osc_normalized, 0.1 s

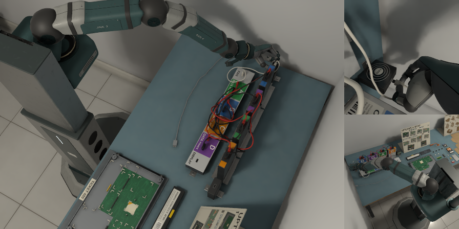R 459 -688 89, -14 -85 -51, 99 -15 -3, 1, tips 19 34 107, 19 57 108, 7 45 65. Base. Camera -464 -791 1431, 37 26 -89, 45 -89 -7

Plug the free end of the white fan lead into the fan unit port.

[0.001, -0.001, -0.007, 0.000, 0.000, 0.000, 1.00, 0.000, 0.000, 0.000, 0.000, 0.000, 0.000, 0.000, 0.000, 0.000, 0.000, 0.000, 0.000]
